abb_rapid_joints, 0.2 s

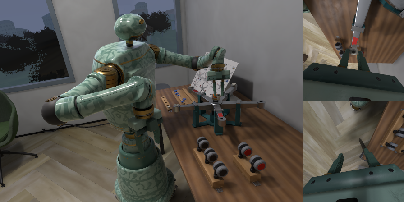R joints 86 89 -67 118 -128 122 -168, 371 -442 300, 0 0 -100, 42 91 0, 63. L joints 73 31 -53 100 114 -115 22, 519 97 269, 10 -36 -93, 97 26 0, 25. Torso joints 300. Base. Camera 684 -954 737, -44 80 -41, 90 42 -13
T_ROB_R: MoveAbsJ [85.6,89.3,-67.3,117.8,-127.6,122.1,-168.5], vmax, fine, tool0;
T_ROB_R: g_MoveTo 62.5;
T_ROB_L: MoveAbsJ [72.5,30.9,-53.3,100.1,114.5,-114.8,22.1], vmax, fine, tool0;
T_ROB_L: g_MoveTo 24.7;
Set_torso [300.4];
Set_base [0.0,0.0,0.0];

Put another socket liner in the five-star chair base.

T_ROB_R: MoveAbsJ [85.5,89.3,-67.3,117.8,-127.5,122.0,-168.5], vmax, fine, tool0;
T_ROB_L: MoveAbsJ [74.0,22.1,-55.4,92.4,109.0,-112.8,21.5], vmax, fine, tool0;
T_ROB_L: g_MoveTo 0.0;
